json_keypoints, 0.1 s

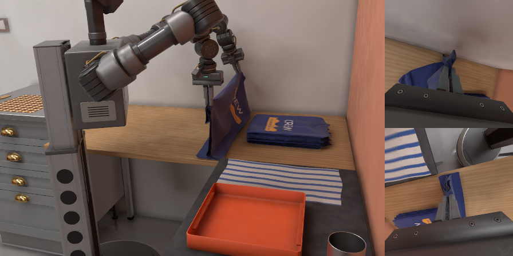R 449 -55 236, 3 4 -100, -91 42 -1, 5. L 700 501 238, 39 25 -89, 88 -40 27, 5. Base. Camera 222 -1460 628, 11 94 -33, 99 -12 -4
{"right": {"points": [445.2, -59.7, 355.9, 460.2, -59.7, 236.2, 437.9, -49.3, 235.9]}, "left": {"points": [653.5, 470.7, 344.2, 711.0, 495.7, 241.1, 689.2, 505.7, 234.4]}, "base": [0.0, 0.0, 0.000]}

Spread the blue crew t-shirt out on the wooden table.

{"right": {"points": [430.7, -53.4, 342.7, 447.9, -53.7, 223.2, 424.0, -42.6, 222.6]}, "left": {"points": [639.9, 477.9, 330.8, 698.5, 501.9, 228.0, 675.8, 512.5, 220.8]}, "base": [0.1, 0.0, 0.000]}
